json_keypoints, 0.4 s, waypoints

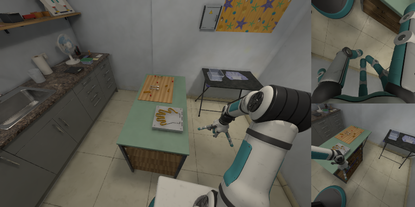R 545 -144 965, 0 0 -100, 92 -40 0, 13, tips 0 -15 146, 112 -37 130, 8 12 146, -8 12 146, -113 -37 129. Base. Head 11 44. Camera 23 199 1714, 70 14 -70, 20 -98 0
{"arm": {"points": [544.9, -143.6, 1084.8, 529.8, -137.0, 964.8, 559.9, -150.2, 964.8], "thumb": [0.0, -14.8, 146.3], "index": [112.4, -36.9, 129.5], "middle": [8.3, 11.6, 146.1], "ring": [-8.2, 11.5, 146.1], "little": [-112.9, -36.8, 128.9]}, "base": [0.0, 0.0, 0.000], "head": [0.198, 0.771]}

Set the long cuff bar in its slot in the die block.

{"arm": {"points": [545.0, -140.0, 1085.3, 529.7, -133.7, 965.3, 560.1, -147.0, 965.3], "thumb": [0.0, -14.8, 146.4], "index": [112.0, -36.2, 129.8], "middle": [8.4, 11.9, 146.3], "ring": [-8.4, 11.9, 146.2], "little": [-113.2, -37.0, 128.6]}, "base": [0.0, -9.5, 0.021]}
